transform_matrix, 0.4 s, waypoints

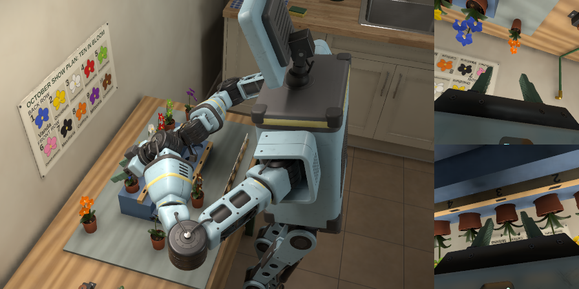R 500 2 967, 77 -1 -64, 1 100 0, 59. L 491 287 1131, 75 5 -66, -7 100 0, 59. Base. Camera -55 1155 2124, 20 -72 -66, -96 -29 2
right matrix: -0.638 0.007 0.770 0.500 0.002 1.000 -0.007 0.002 -0.770 -0.003 -0.638 0.967; gripper: 0.059
left matrix: -0.661 -0.066 0.747 0.491 -0.045 0.998 0.049 0.287 -0.749 -0.002 -0.663 1.131; gripper: 0.059
base: 0.000 0.000 0.000

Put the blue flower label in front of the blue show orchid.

right matrix: -0.639 0.007 0.769 0.468 0.001 1.000 -0.008 -0.026 -0.769 -0.004 -0.639 1.016; gripper: 0.053
left matrix: -0.661 -0.067 0.747 0.491 -0.045 0.998 0.049 0.287 -0.749 -0.001 -0.663 1.131
